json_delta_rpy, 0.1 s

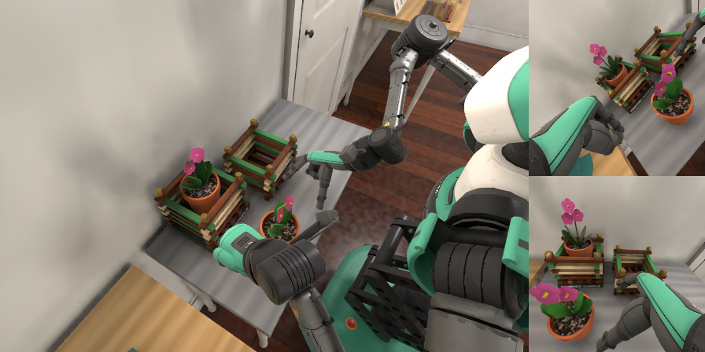R 398 148 965, 10 48 -87, 96 -27 -3, 96, tips 15 -12 123, 24 104 125, 7 107 125, -10 40 66, -22 39 60. L 384 378 1003, 1 0 -100, -99 17 -1, 0, tips 12 -39 123, 19 -49 125, 6 -44 68, -10 -41 61, -21 -40 55. Base. Camera 242 513 1514, 37 -49 -79, -80 -60 0

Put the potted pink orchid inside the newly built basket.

{"right": {"position": {"x": -2.5, "y": 16.0, "z": -1.6}, "rotation": {"roll": 0.8, "pitch": -0.1, "yaw": -0.8}}, "left": {"position": {"x": -0.7, "y": 0.5, "z": -0.4}}}
